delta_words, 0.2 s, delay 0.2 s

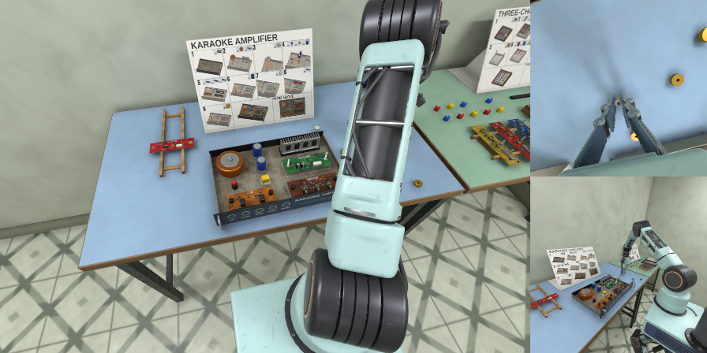R 365 613 602, 0 100 0, 18 0 -98, 14. Base. Camera 644, 0 81 59, 100 0 0

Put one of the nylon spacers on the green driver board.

R left 34 up 27 near 17 close 14 B500500500
